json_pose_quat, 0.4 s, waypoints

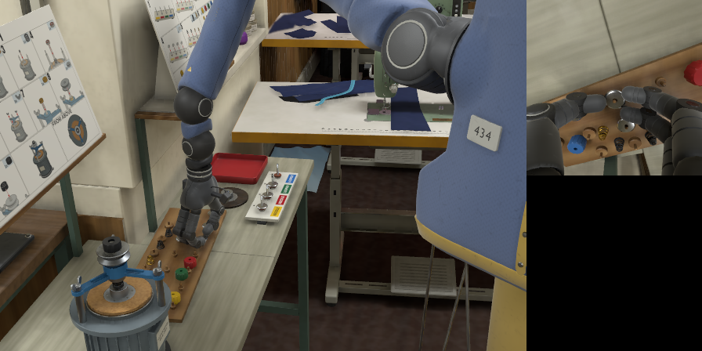R 253 -765 22, 1 -7 -100, 96 29 -1, 19, tips 0 -22 158, 15 19 160, -15 19 160. Base. Camera 1063 538 936, -55 -71 -44, -78 63 -4
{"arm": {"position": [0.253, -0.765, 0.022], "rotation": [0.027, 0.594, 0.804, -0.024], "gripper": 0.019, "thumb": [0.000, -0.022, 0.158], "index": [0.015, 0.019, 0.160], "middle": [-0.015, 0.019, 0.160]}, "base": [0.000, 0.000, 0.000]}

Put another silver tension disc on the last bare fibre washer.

{"arm": {"position": [0.246, -0.765, 0.042], "rotation": [0.027, 0.597, 0.802, -0.023], "gripper": 0.004, "thumb": [0.000, -0.020, 0.157], "index": [0.015, 0.017, 0.159], "middle": [-0.015, 0.018, 0.159]}, "base": [0.000, 0.000, 0.001]}
